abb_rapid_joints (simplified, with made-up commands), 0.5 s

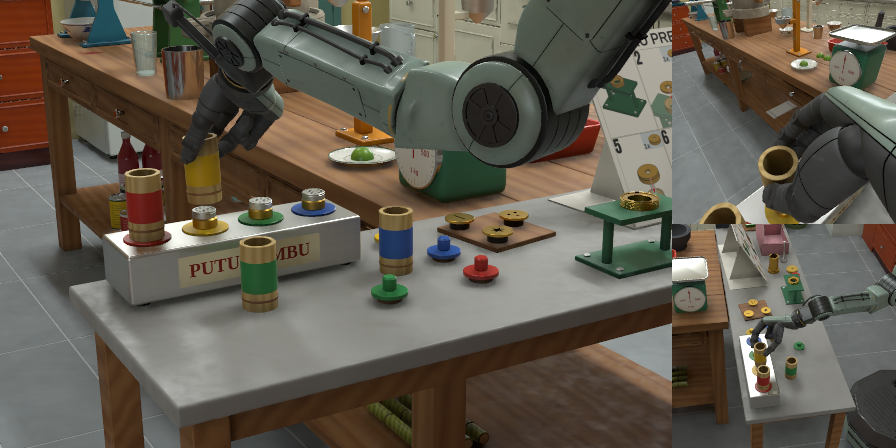R joints 0 28 75 -31 -63 93, 826 -86 183, 59 15 -79, 23 -97 0, 36, tips 19 28 148, 31 83 150, 8 83 150, -14 51 68. Torso joints 735. Camera -219 866 520, 62 -72 -30, -76 -65 -2
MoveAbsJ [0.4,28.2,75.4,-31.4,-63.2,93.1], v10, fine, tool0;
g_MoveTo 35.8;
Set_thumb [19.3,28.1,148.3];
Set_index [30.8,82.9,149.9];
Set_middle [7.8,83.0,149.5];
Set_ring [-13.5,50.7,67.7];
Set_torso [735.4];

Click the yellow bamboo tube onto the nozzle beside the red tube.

MoveAbsJ [0.5,27.4,73.6,-32.1,-59.5,95.5], v30, fine, tool0;
g_MoveTo 20.8;
Set_thumb [23.6,70.3,132.3];
Set_index [28.0,59.9,142.8];
Set_middle [7.1,62.1,141.5];
Set_ring [-13.5,50.8,67.6];
